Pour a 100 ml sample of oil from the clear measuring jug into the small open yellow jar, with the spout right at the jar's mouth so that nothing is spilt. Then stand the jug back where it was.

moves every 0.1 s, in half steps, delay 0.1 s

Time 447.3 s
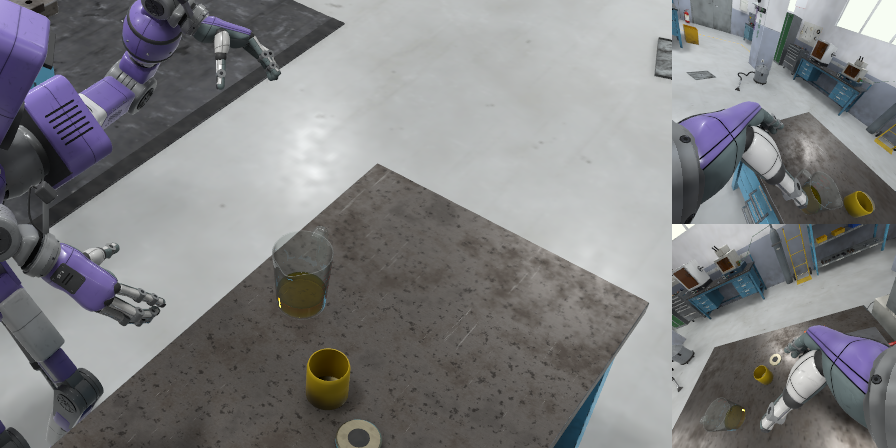C544 R434763490549561562563525426096t515488623i521606624m504606625r487607622e349778446 L468769627535561429413493451096t515512623i521394624m504394625r487393622e401805667

hold
Lt500501499i500498499
Lt500508497i500491496m500495498r500498499
Lt499515492i500485491m500486492r500491495
L500500500t501520487i500479486m500484489r500485490
Lt502518486i500481485m500484488r500483488
Lt500511490m500491492
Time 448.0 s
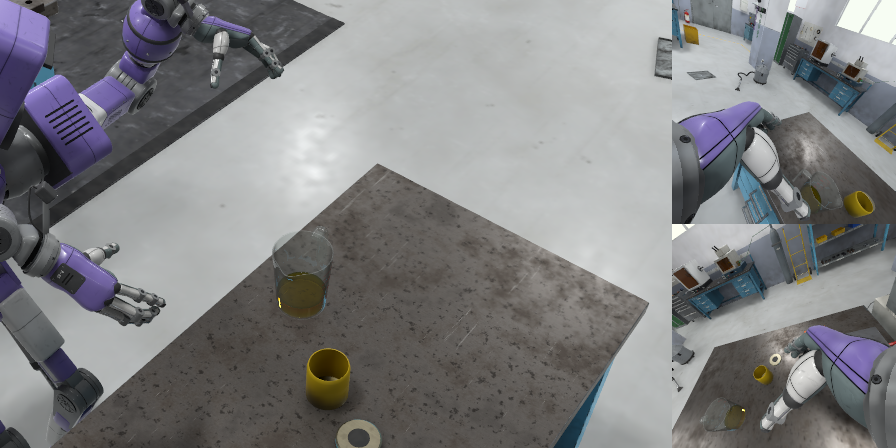C544 R434763490549561562563525426096t515488623i521606624m504606625r487607622e349778446 L468769627535561429413493451096t515526616i521382618m504382619r487385617e401805667

Lt499506494m500492493r500492494
Lr500494495
hold
L502502500
L509510497500498502500
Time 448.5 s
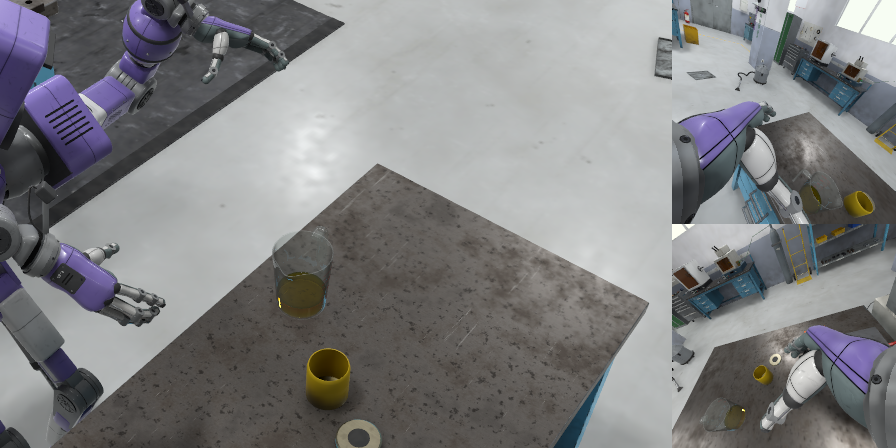C544 R434763490549561562563525426096t515488623i521606624m504606625r487607622e349778446 L468769627535561429413493451096t515536607i521370607m504370608r487370605e401805667

L519524495501494504500
L532540489503488509500
L543558487504486511500e500506498
L547574484506484511500e496510497
L550590478508482512500e496512497
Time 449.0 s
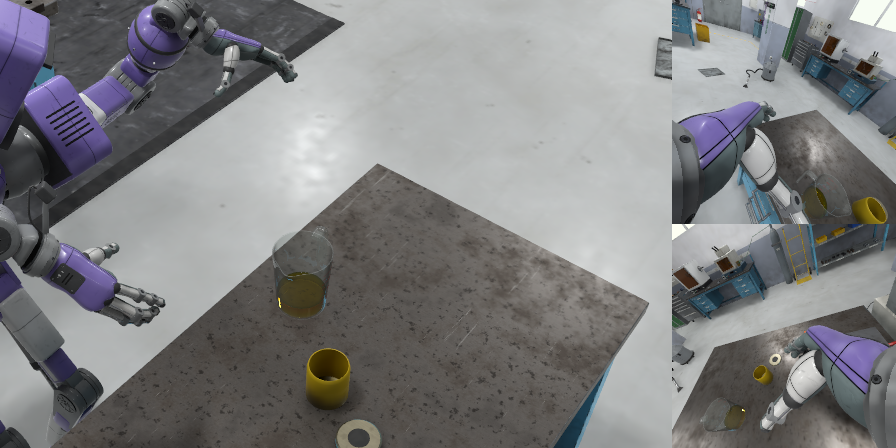C544 R434763490549561562563524426096t515488623i521606624m504606625r487607622e349778446 L475777626536565433417489445096t515536607i521370607m504370608r487369605e401806667

L547606473510482512500e494512497
L540616468512486510500e492514497
L531620463511488506500
L523620457510490502500
L518610450506494491500
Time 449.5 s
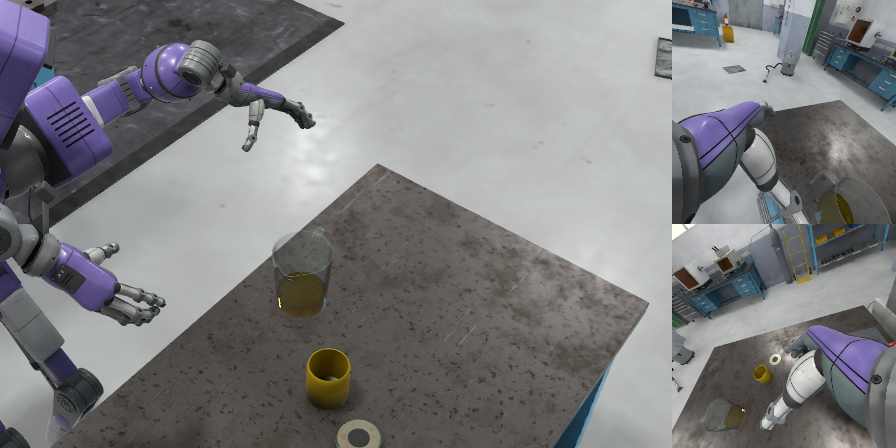C544 R434763490549561562563524426096t515488623i521606624m504606625r487607622e349778446 L485801620538573443426488434096t515536607i521370607m504370608r487369605e399809667

L512592441499498480500e478516498
L501570435492504474500e476510500
L487554431490510476500e475508502
L477542431487514480500e475510502
L470532436487516484500e478508500
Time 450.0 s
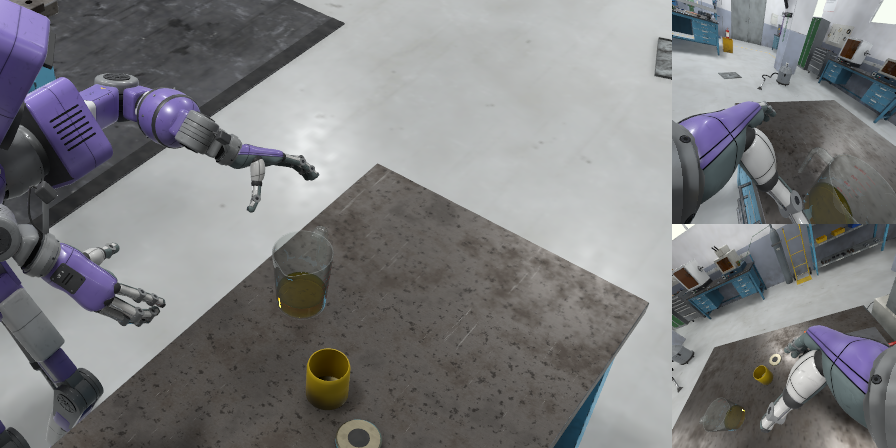C544 R434763490549561562563525426096t515488623i521606624m504606625r487607622e349778446 L488826603549566443425498434096t515536607i521370607m504370608r487369605e394813667

L470524446488516488500e482506501
L474518459489514492500e488502498
L484510475e494502501
Le498500502
hold
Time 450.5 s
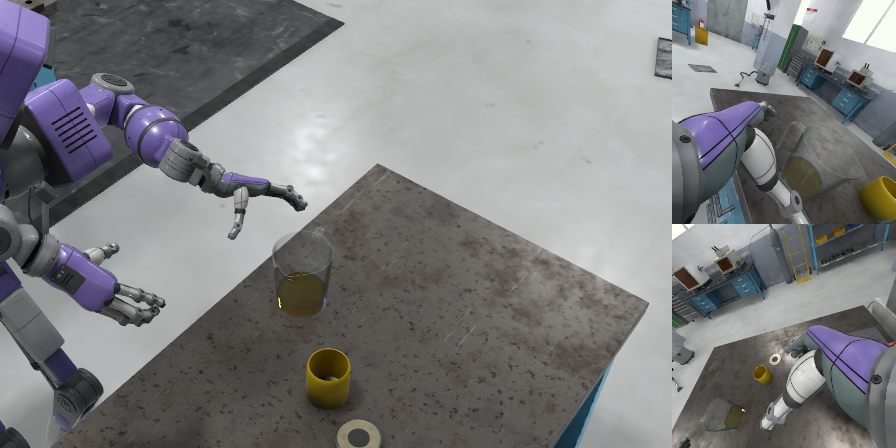C544 R434763490549561562563525426096t515488623i521606624m504606625r487607622e349778446 L481832590548555431418500443096t515536607i521370607m504370608r487369605e390814667

L500502500500502500500
hold
L500502500500500500500
L501512492498496498500
L503526482497492495500t500498502i500503502m500502502r500503502
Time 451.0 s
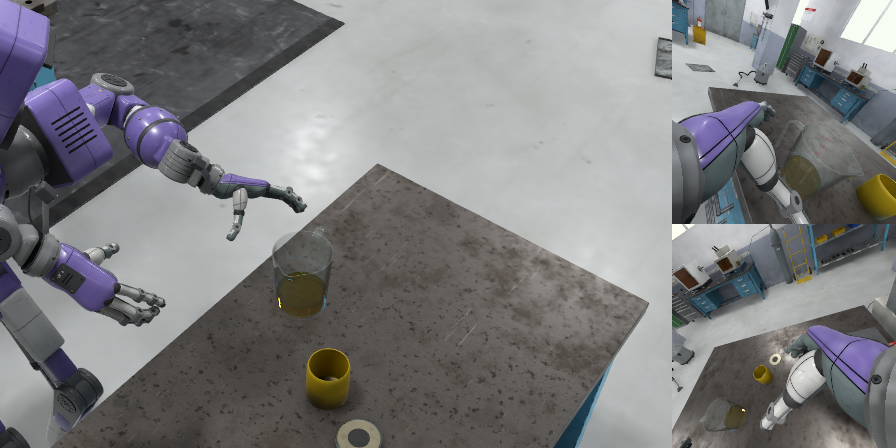C544 R434763490549561562563525426096t515488623i521606624m504606625r487607622e349778446 L481832590547555431417500444096t515536607i521370607m504370608r487369605e390814667

L504532478493484493500m500501501
L504534476489478490500i500502502m500501501r500502501e503568460
L506532477488474488500t500497503i501500500r500503503
L508530477486472487500t500494504i500503502m500502501r500505504
L511532473486470486500t500499500i500502501m500501501r500500501
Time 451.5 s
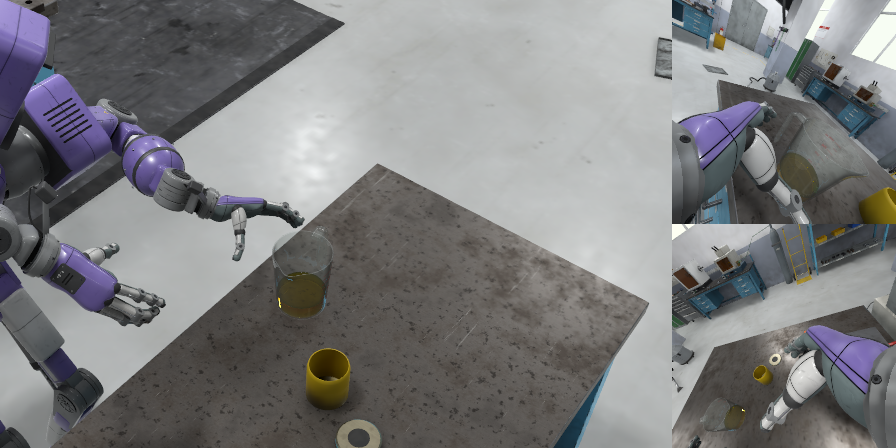C544 R434763490549561562563525426096t515488623i521606624m504606625r487607622e349778446 L482839585561546436427501432096t515534609i521372609m504371609r487372607e390829658

L515532470486472486500t500496503i500504504m500507506r500504504
L524532466491482490500i500503503m500504504r500504504e508556430
L534530465i500504504m500505504r500506504
L538524470498498500500t500498502i500506504m500505504r500504502
L535520473t500498501r500502501
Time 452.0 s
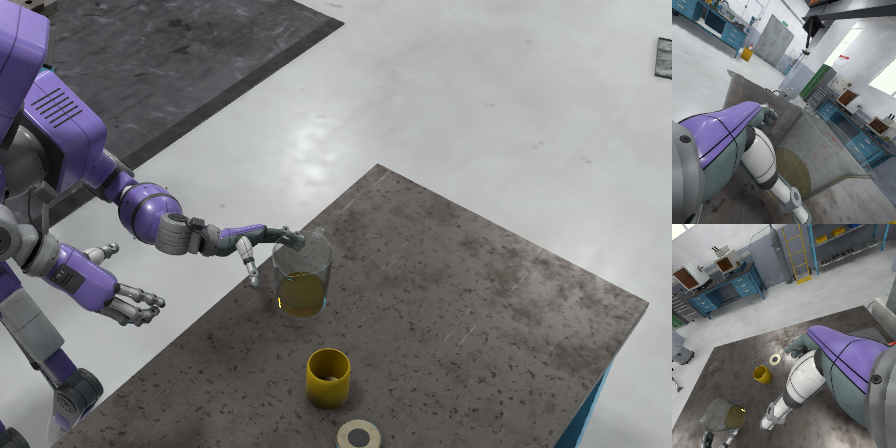C544 R434763490549561562563524426096t515488623i521606624m504606625r487607622e349778446 L488847577576534445442501419096t515529613i521377613m504377614r488379613e390847639

L528512478t500498501i500503502
L523506486t500498501
L513504492
L505502497t500499501
Lt500499500i500503501m500502500
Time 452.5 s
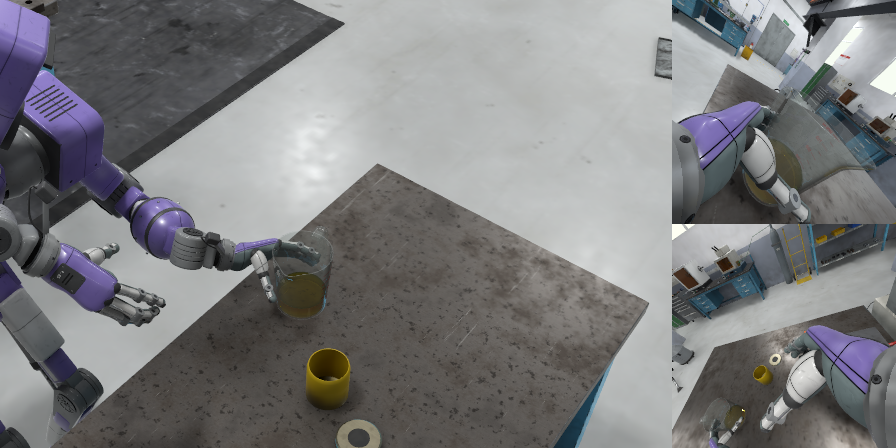C544 R434763490549561562563525426096t515488623i521606624m504606625r487607622e349778446 L495850572577534445442500419096t515525615i521382616m504381618r488381614e395850632

Lt500501500i500501501m500502501r500501501
Lt500495503i500506504m500507505r500507505
Lt500489507i500510507m500510507r500512507
Li500512507m500511506r500512507
Lt500492504i500513505m500512503r500512504
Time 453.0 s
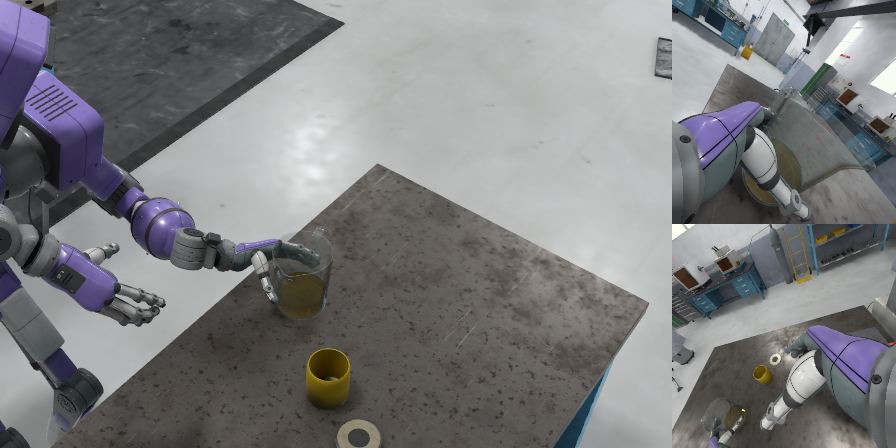C544 R434763490549561562563525426096t515488623i521606624m504606625r487607622e349778446 L495850572577534445442500419096t515523617i521385619m504385620r488384616e395850632

Lt500492503i500501500m500512501r500511501
Lt500492503i500504501m500499500r500504500
Lt500479505i499508503m500500501
Lt500468505i499517505m500505501
Lt501466504i499522505m500510501r500503501
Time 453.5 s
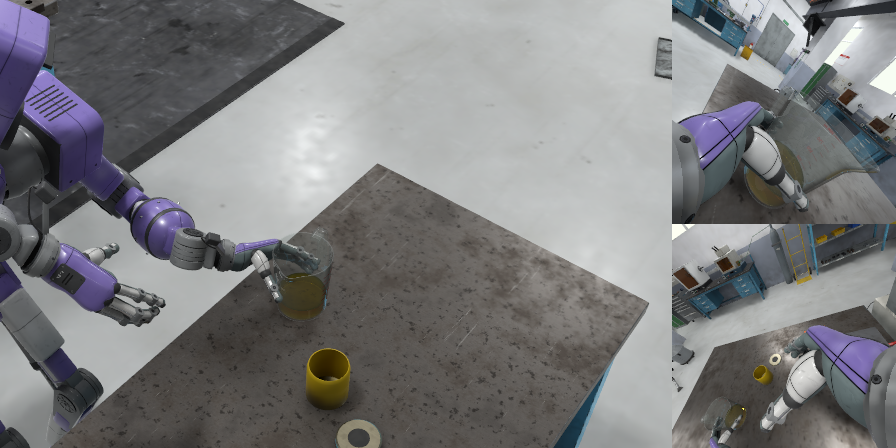C544 R434763490549561562563525426096t515488623i521606624m504606625r487607622e349778446 L495850572577534445442500419096t515514623i521392623m504394625r488398621e395850632

Lt501464504i499527506m500514501r500505501
hold
Lt501463504
Li500523505m500511501
hold
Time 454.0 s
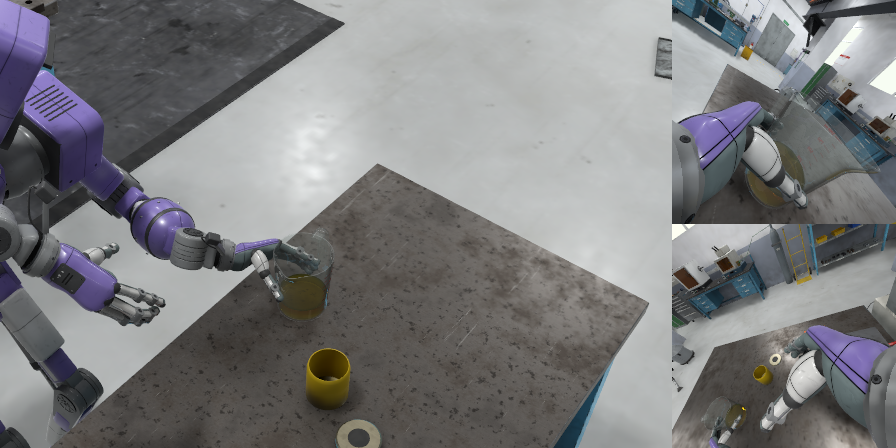C544 R434763490549561562563525426096t515488623i521606624m504606625r487607622e349778446 L495850572577534445442500419096t515513623i521394624m504397625r488400622e395850632

L502498500
L502488498e511494506
L505474497
L510460489
L517454483502500498500t504462505
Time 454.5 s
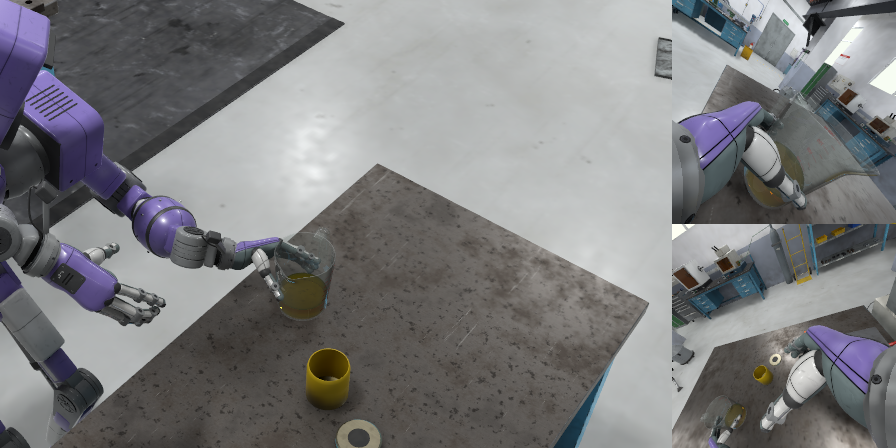C544 R434763490549561562563525426096t515488623i521606624m504606625r487607622e349778446 L495848572576534445442500419096t513513623i521394624m504397625r487400622e397849633

L525454472511502496500
L533458463518502491500e555494473
L535464459525502486500t505462505i499523505
L533472461529502485500
L531476461533502485500
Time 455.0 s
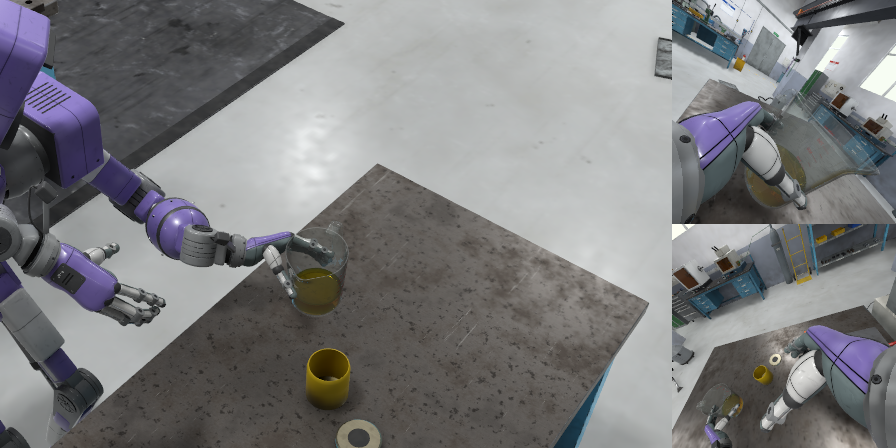C544 R434763490549561562563525426096t515488623i521606624m504606625r487607622e349778446 L502838564578536449442513420096t514513623i521394624m504397625r487400622e409848626

L531480459533502485500
L531484459533504483500e541488474
L529488460533504483500e536488478
L529488462536502482500e532488477
L524492464533502483500e529490474
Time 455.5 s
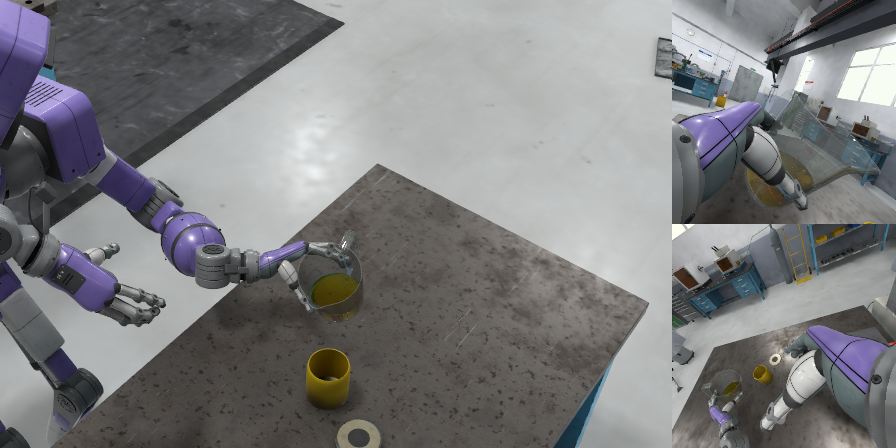C544 R434763490549561562563525426096t515488623i521606624m504606625r487607622e349778446 L510834555582538457444541428096t515514623i521395624m503397626r487401622e419846618

L524494466533502483500
L522496467531502485500
L519498471527502486500
L515500472522502488500
L512502478520502489500
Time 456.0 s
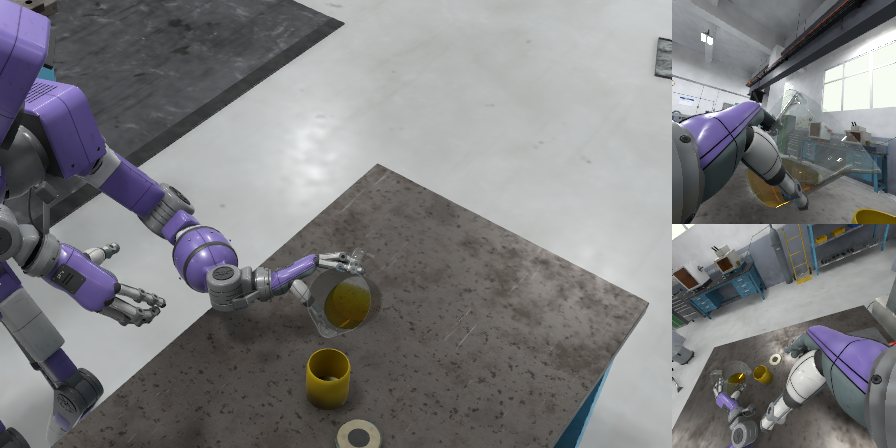C544 R434763490549561562563525426096t515488623i521606624m504606625r487607622e349778446 L517832545588536468452570447096t515514623i521395624m503398626r487401622e425844611

L510504479518502491500t502462505i500522504m501509500r500502500
L507506483513502494500
L504508487509500495500
L501506492
hold
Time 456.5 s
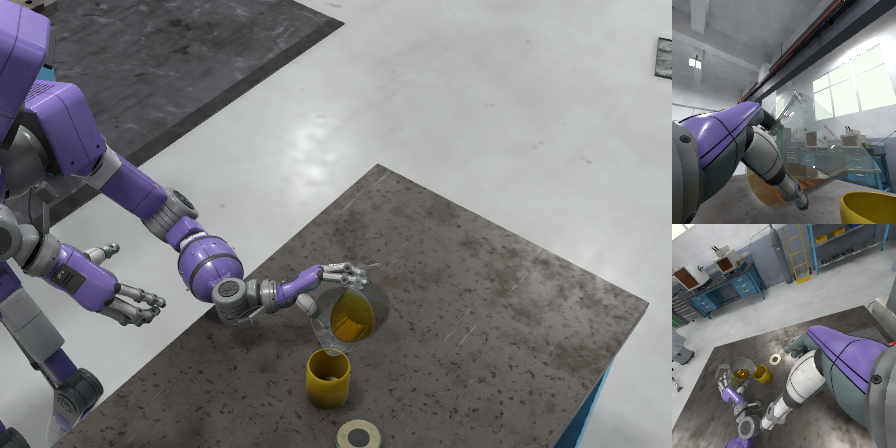C544 R434763490549561562563525426096t515488623i521606624m504606625r487607622e349778446 L520834540590534472457580458096t515514623i521396624m504398625r487401622e427843607

hold
hold
hold
hold
hold
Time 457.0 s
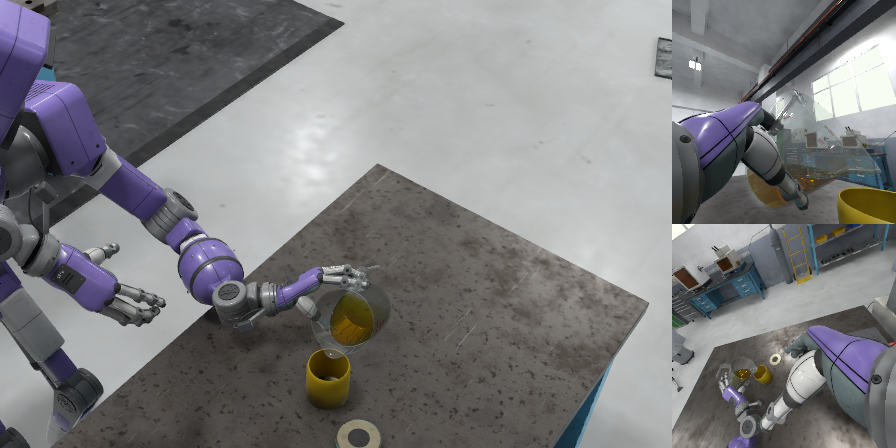C544 R434763490549561562563525426096t515488623i521606624m504606625r487607622e349778446 L520834540590534473457580459096t515514623i521396624m504398625r487401622e427844607

hold
Lt501462505i500520504r500503500
hold
hold
hold
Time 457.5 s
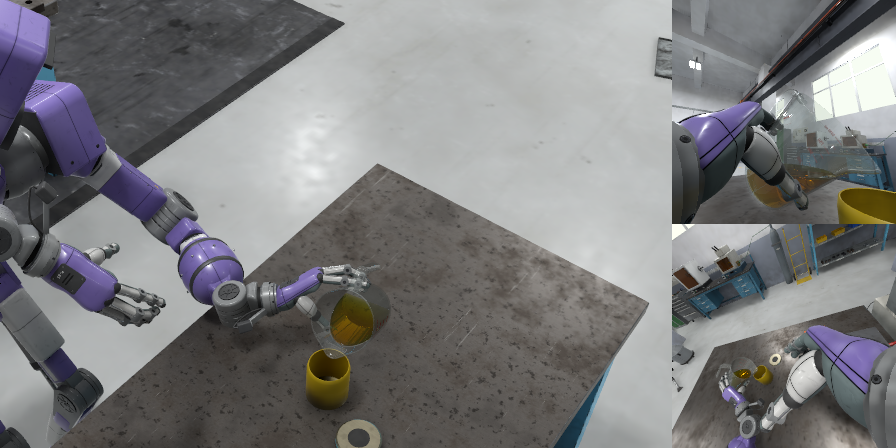C544 R434763490549561562563525426096t515488623i521606624m504606625r487607622e349778446 L520834540590534473457580458096t515513623i521396624m504398625r487402622e427844607

hold
hold
hold
hold
hold
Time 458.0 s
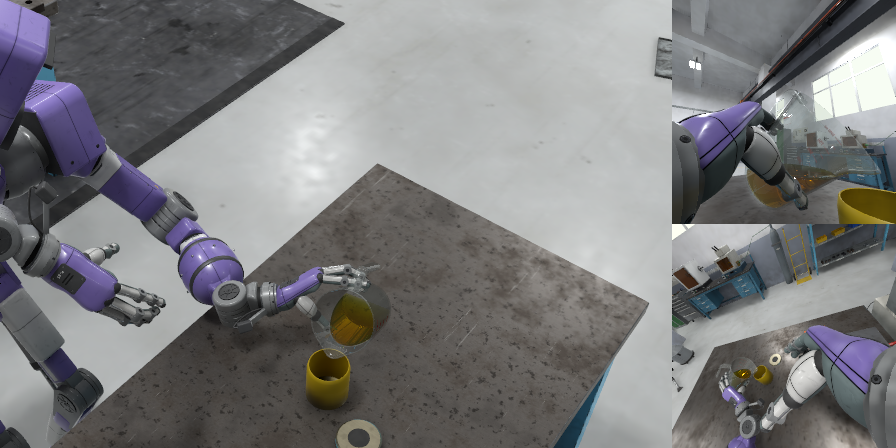C544 R434763490549561562563525426096t515488623i521606624m504606625r487607622e349778446 L520834540590534473457580458096t515513623i521395624m504397625r487402622e427844607

L500494502507502495500
L500492502514504490500
L499490504516504489500
L500490502516502489500
L498488500516502490500e511488510
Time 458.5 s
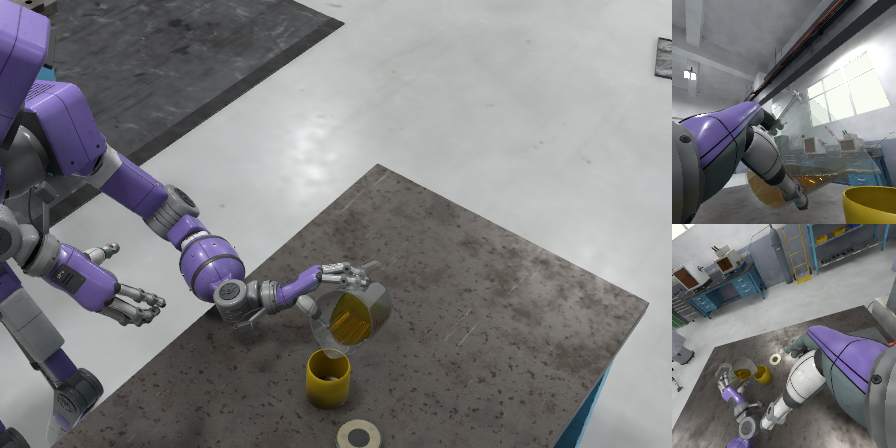C544 R434763490549561562563525426096t515488623i521606624m504606625r487607622e349778446 L520833540591531473461585466096t515513623i521395624m504397625r487402622e428843609

L499488496513500492500e511490508
L497490495511500494500
L497494495509500493500t501463505m500510501r500504501
L498492498507500495500
hold
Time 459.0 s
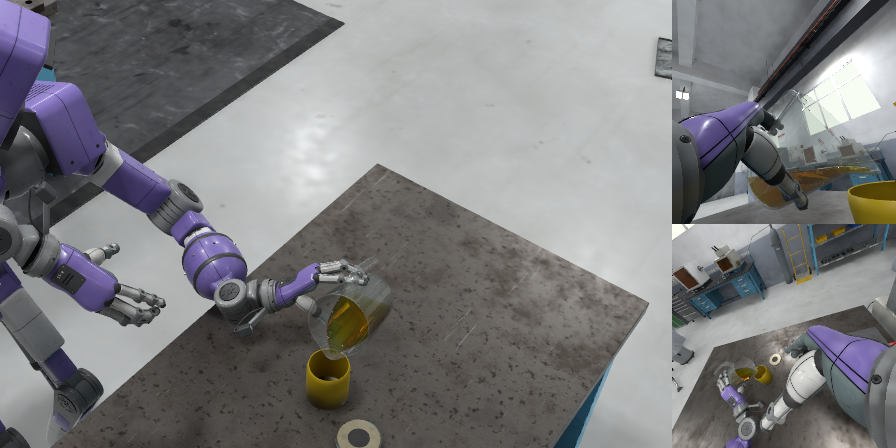C544 R434763490549561562563525426096t515488623i521606624m504606625r487607622e349778446 L520831539593528476467591476096t515513623i521395624m504398625r487402622e430841611

hold
hold
L498498500502500498500
hold
hold
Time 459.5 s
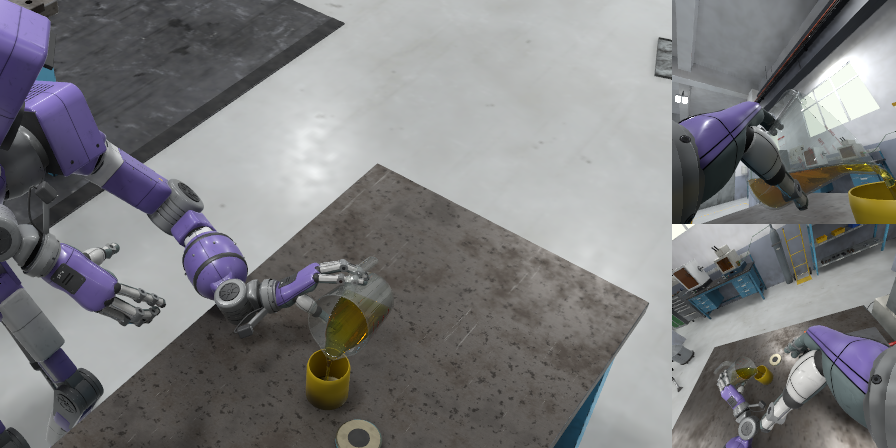C544 R434763490549561562563525426096t515488623i521606624m504606625r487607622e349778446 L520830539593527477468592478096t515513623i521396624m504398626r487402622e430841611

L498496500
hold
L500496500502500498500
L500498500
hold
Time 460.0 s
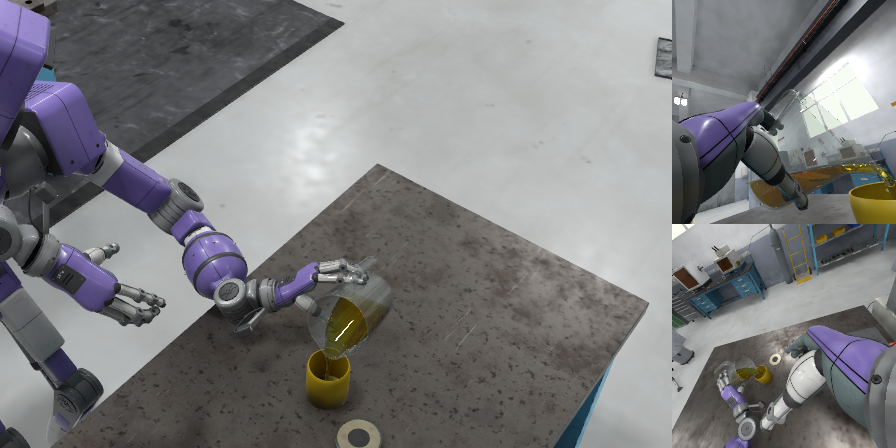C544 R434763490549561562563525426096t515488623i521606624m504606625r487607622e349778446 L519830539594527477468592479096t515513623i521396624m504398626r487402622e430841611

L498498500
L498498498502500498500
hold
hold
L500496500
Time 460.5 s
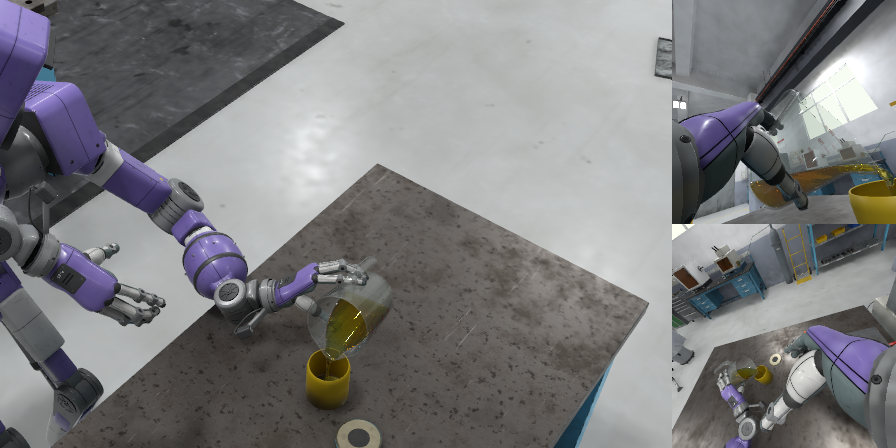C544 R434763490549561562563525426096t515488623i521606624m504606625r487607622e349778446 L519830539594527478469593481096t515513623i521396624m504398626r487402622e430840611

L498496500
L498496500502500498500
hold
hold
hold
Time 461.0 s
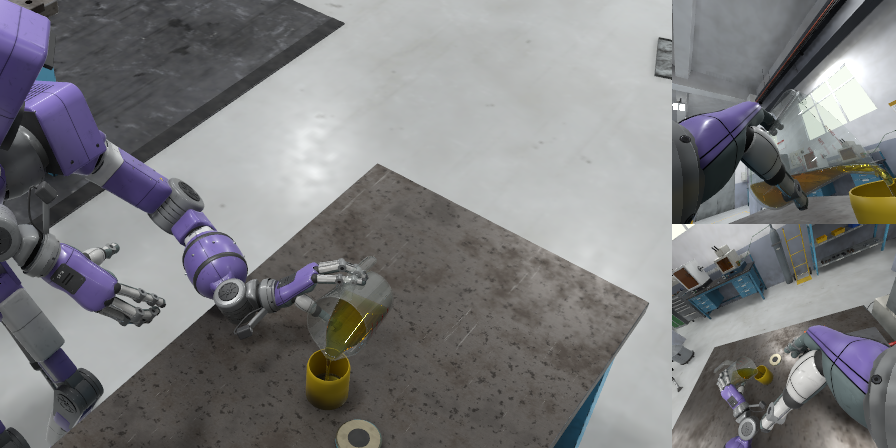C544 R434763490549561562563525426096t515488623i521606624m504606625r487607622e349778446 L519829539594526478470593482096t515513623i521395624m504398626r487402622e430840611

hold
hold
hold
hold
hold
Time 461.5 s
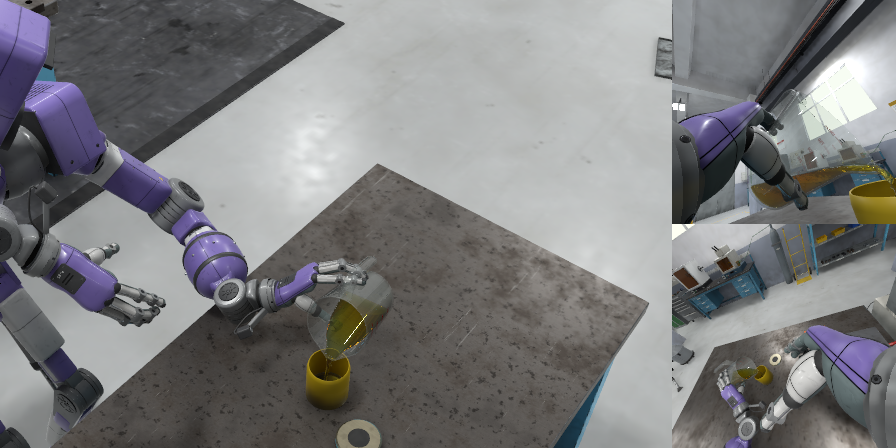C544 R434763490549561562563525426096t515488623i521606624m504606625r487607622e349778446 L519829539594526478470593482096t515513623i521395624m504398626r487402622e430840611

L498498500502500498500t500464505i500519504
hold
L500498500500500500500
hold
hold
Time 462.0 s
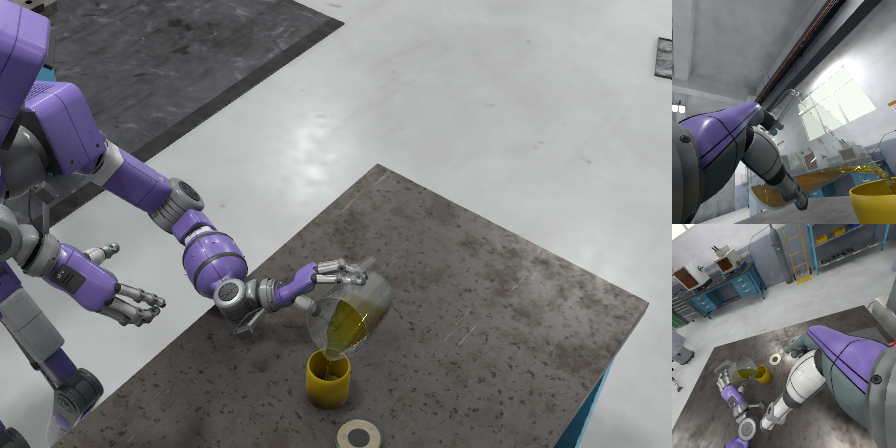C544 R434763490549561562563525426096t515488623i521606624m504606625r487607622e349778446 L519829539594526478470594483096t515513623i521395624m504398626r487402622e430840611

hold
hold
hold
hold
hold
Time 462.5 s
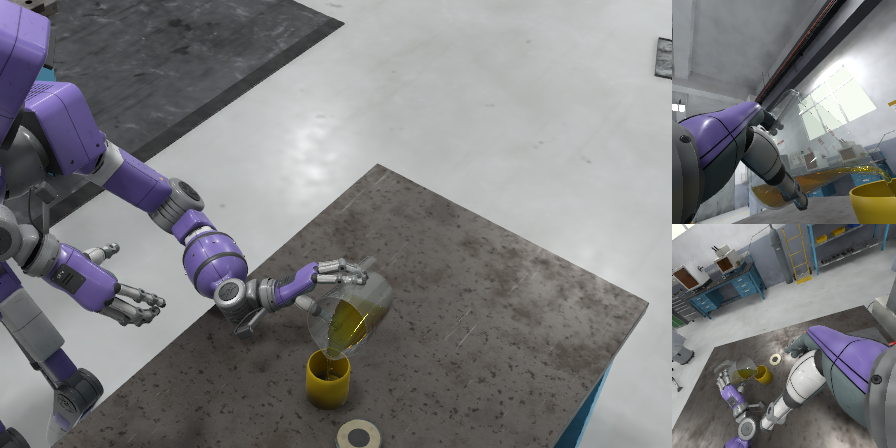C544 R434763490549561562563525426096t515488623i521606624m504606625r487607622e349778446 L519829539594526478470594482096t515513623i521395624m504398626r487402622e430840611

hold
hold
hold
hold
hold
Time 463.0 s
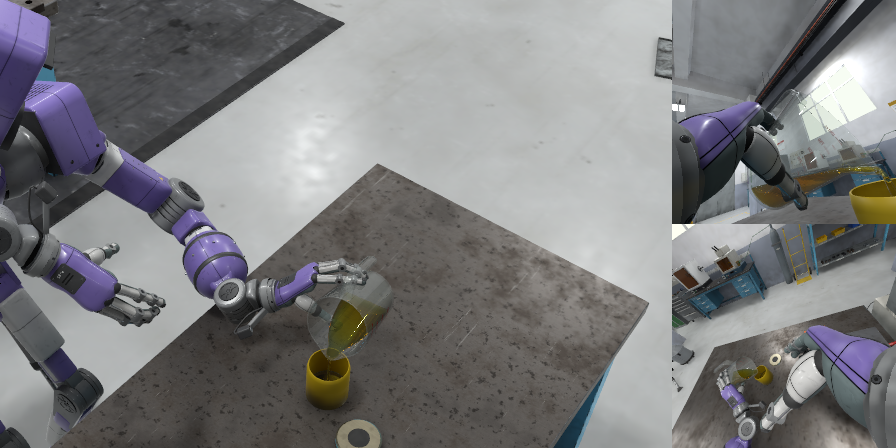C544 R434763490549561562563525426096t515488623i521606624m504606625r487607622e349778446 L519829539594526478470594482096t515513623i521395624m504398626r487402622e430840611

hold
hold
hold
hold
hold
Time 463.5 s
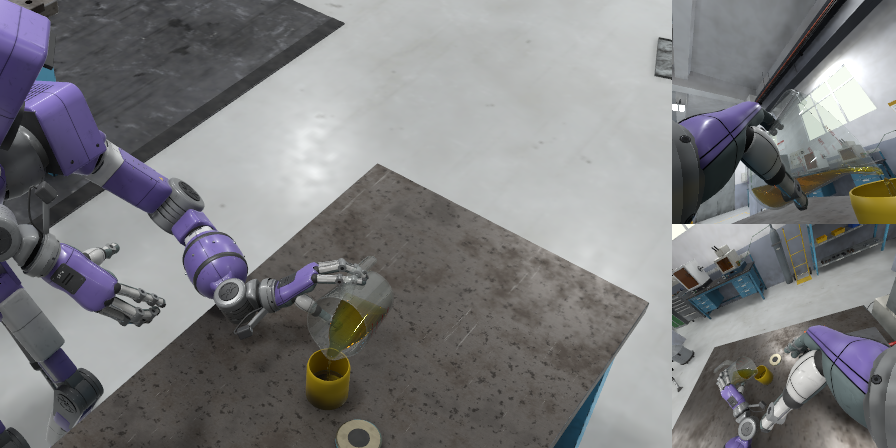C544 R434763490549561562563525426096t515488623i521606624m504606625r487607622e349778446 L519829539594526478470594482096t515513623i521395624m504398626r487402622e430840611

hold
hold
hold
hold
hold
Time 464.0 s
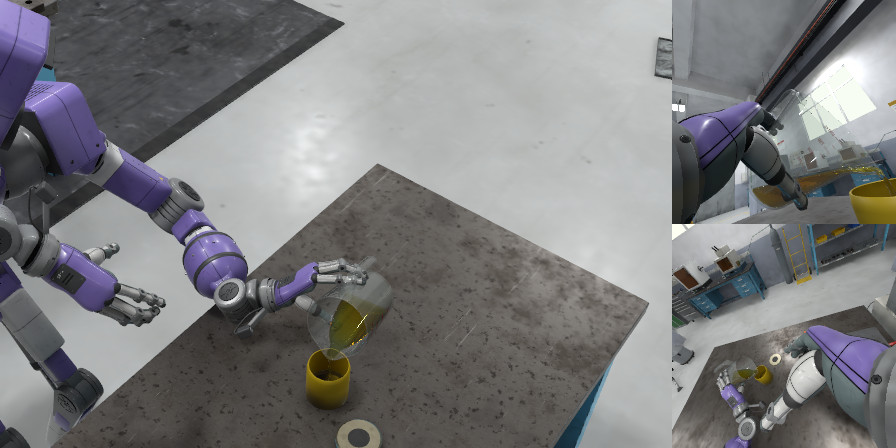C544 R434763490549561562563525426096t515488623i521606624m504606625r487607622e349778446 L519829539594526478470594482096t515513623i521395624m504398626r487402622e430840611

hold
hold
L502504502491500505500
L503508507480500509500t502464505i500518504r501504501
L503510507476500512500
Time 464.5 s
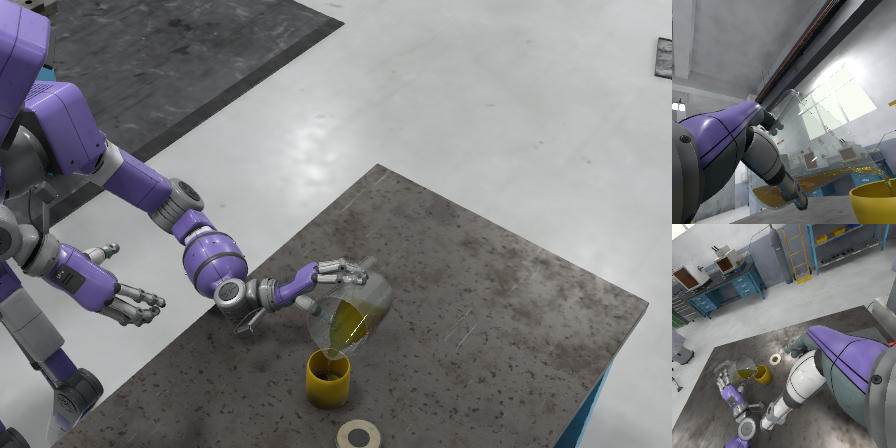C544 R434763490549561562563525426096t515488623i521606624m504606625r487607622e349778446 L519829539594526478470593482096t515513623i521395624m504397626r487402622e430840611

L503508509478500510500
L503506507487500506500
L502502502
hold
L498498500500500500500
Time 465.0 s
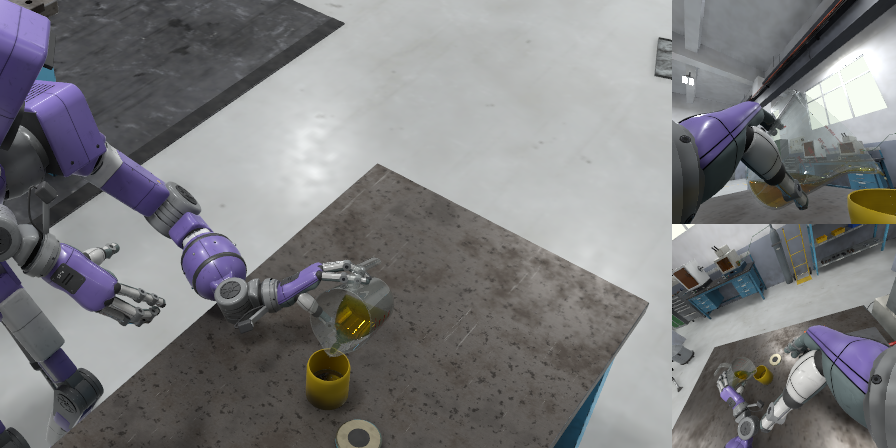C544 R434763490549561562563525426096t515488623i521606624m504606625r487607622e349778446 L520832540592530473462586467096t515513623i521395624m504397626r488402622e429842610

hold
hold
L500498500
hold
hold
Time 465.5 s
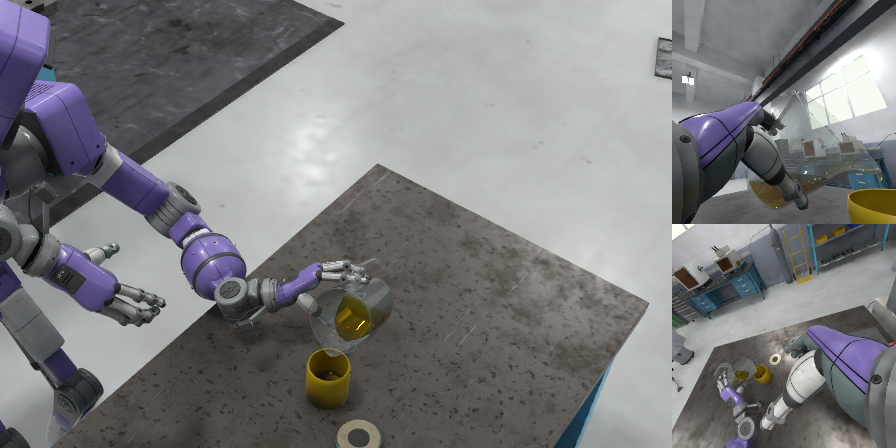C544 R434763490549561562563525426096t515488623i521606624m504606625r487607622e349778446 L520832540591530473462586467096t515513623i521395624m504397626r488402622e429842610

hold
hold
hold
hold
hold
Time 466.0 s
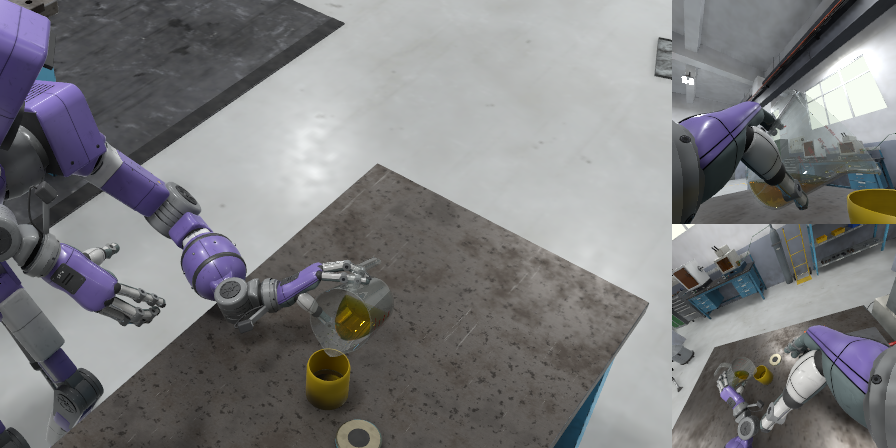C544 R434763490549561562563525426096t515488623i521606624m504606625r487607622e349778446 L520832540591530473462586467096t515513623i521395624m504397626r488402622e429842610

hold
hold
hold
hold
hold
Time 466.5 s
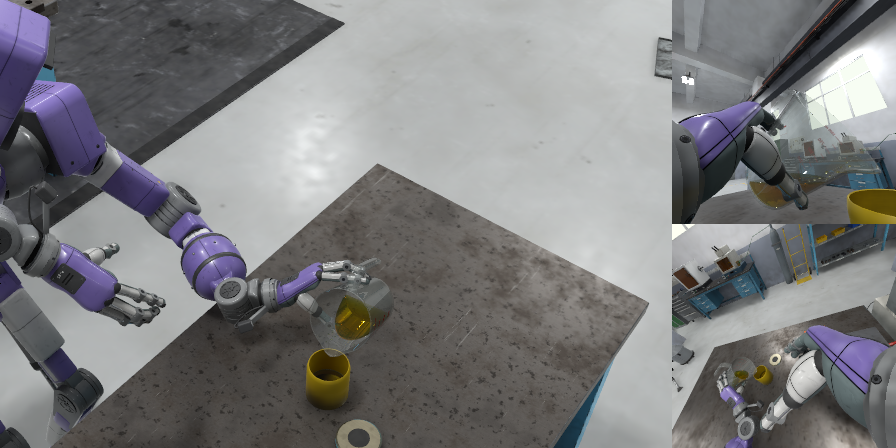C544 R434763490549561562563525426096t515488623i521606624m504606625r487607622e349778446 L520832540591530473462586467096t515513623i521395624m504397626r488402622e429842610

hold
hold
Lt501465505r500503501
hold
hold
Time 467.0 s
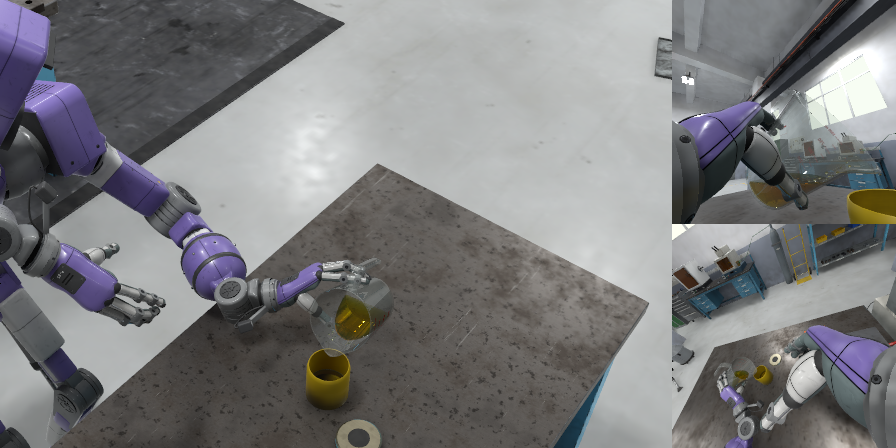C544 R434763490549561562563525426096t515488623i521606624m504606625r487607622e349778446 L520832540591530473462586467096t515513623i521395624m504397626r488402623e429842610

hold
hold
hold
hold
hold
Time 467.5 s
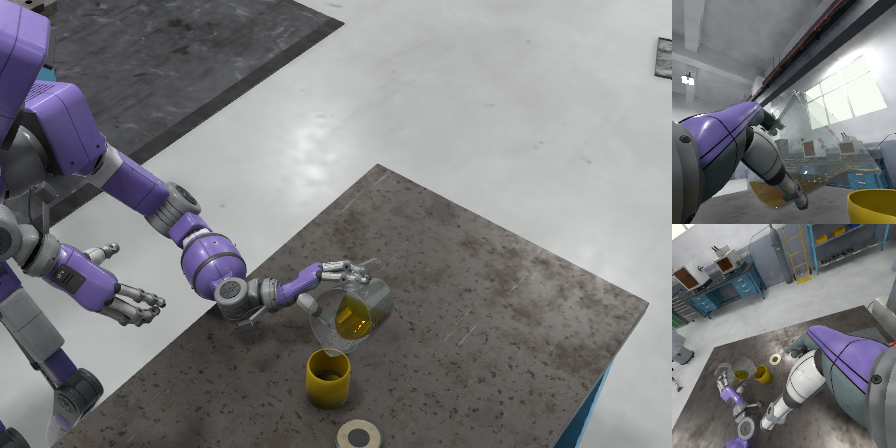C544 R434763490549561562563525426096t515488623i521606624m504606625r487607622e349778446 L520832540591530473462586467096t515513623i521395624m504398626r488401623e429842610

hold
L497492506495500503500
L494488513489500506500
L490488521485500508500
L488494522480498509500
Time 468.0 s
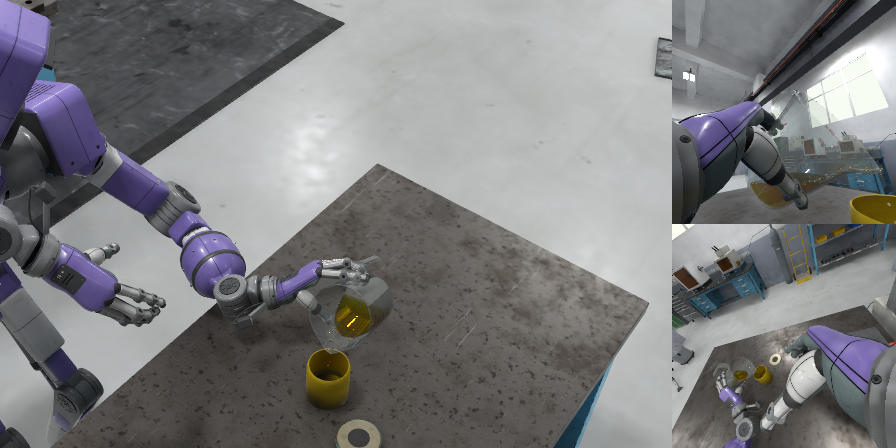C544 R434763490549561562563525426096t515488623i521606624m504606625r487607622e349778446 L520831541591531473460585465096t515513623i521395624m504398626r488401623e428842611

L486496524478498510500e491502517
L484498526476498512500e489502518
L481500529471498513500e484504522
L478502533469498515500
L478504535469498515500
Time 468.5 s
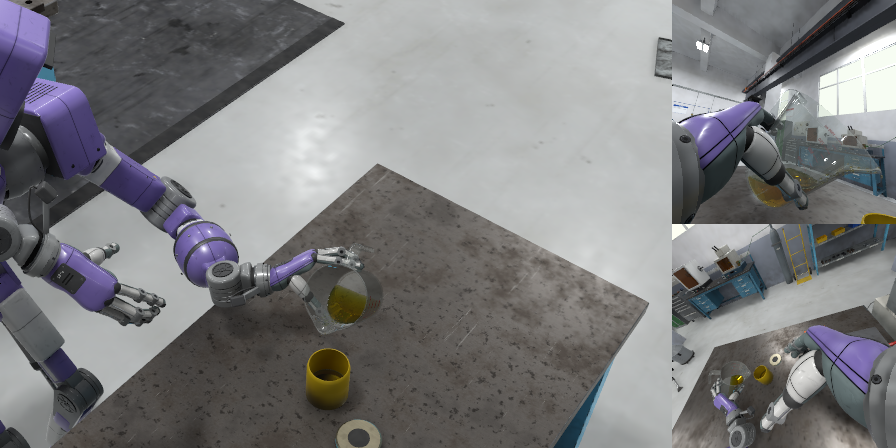C544 R434763490549561562563525426096t515488623i521606624m504606625r487607622e349778446 L516830548588535466452570447096t515513623i521395624m504398626r487401623e425843616

L476506534467498517500
L474508534467498517500
L474510534467498517500
L474512536467498515500e471506526
L472514536467498515500e469504527
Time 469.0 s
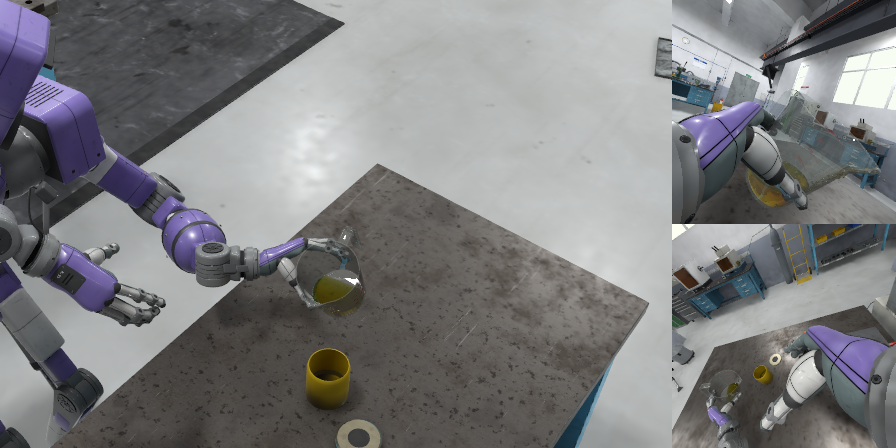C544 R434763490549561562563525426096t515488623i521606624m504606625r487607622e349778446 L509832557582536457444544430096t515513623i521395624m504397626r487401623e418846622

L471518538467498517500e465504529
L469520537467498517500e461506528
L469524539469498515500e459504530
L467528539474498512500e454504531
L470532535480498509500e453502529
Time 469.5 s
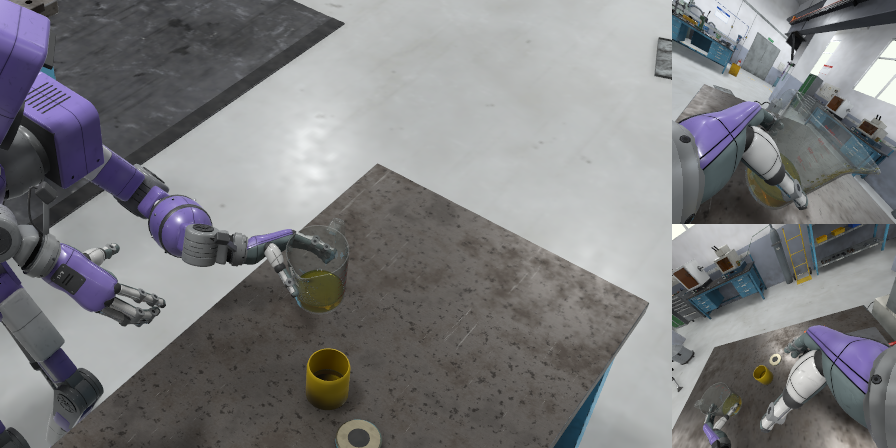C544 R434763490549561562563525426096t515488623i521606624m504606625r487607622e349778446 L501837566578534447441512420096t515513623i521395624m504397626r487401623e408847630

L470540532487498508500e453500527
L478540525493498503500e460500520
L485538518
L492530509
L495522503500500500500
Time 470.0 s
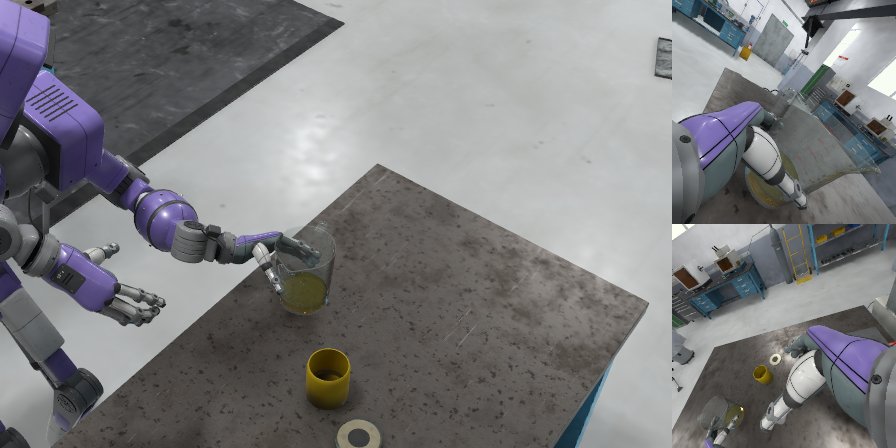C544 R434763490549561562563525426096t515488623i521606624m504606625r487607622e349778446 L495847574577533445441500419096t515513623i521395624m504397626r487401623e397847636

hold
L500504500
hold
hold
Lt501474505i500514504m500508501r500502500
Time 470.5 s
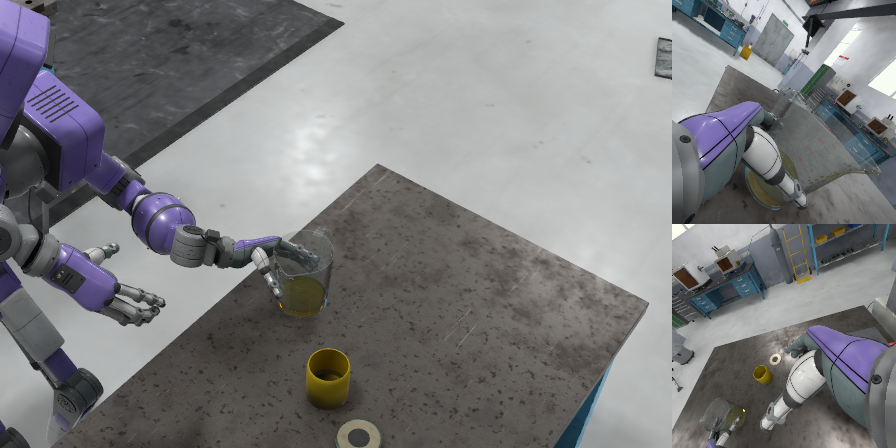C544 R434763490549561562563525426096t515488623i521606624m504606625r487607622e349778446 L495850574577533445441500419096t515513623i521395624m504397626r487401623e396848636

Lt500492502i500505501m500503500r500501500
Lt500501500i500500499m500499500r500499500
Lt500501500i500498499m500498500r500498500
Lt500500499i500495498m500497500r500497500
Lt500499500i500496498m500497500r500497500
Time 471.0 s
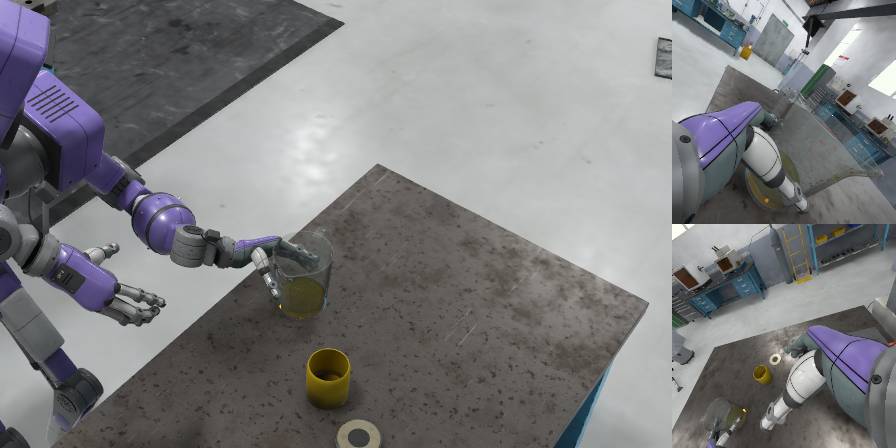C544 R434763490549561562563525426096t515488623i521606624m504606625r487607622e349778446 L495850574577533445441500419096t514517621i521394624m504397626r487400623e396848636

L500502500t501502498i500493496m500492497r500492498
Lt500510494i500488491m500486492r500484492
Lt501510492i500486488m500490493
Lt500508494i500492493m500493495r500489494
Lt501501499i500498499r500495497
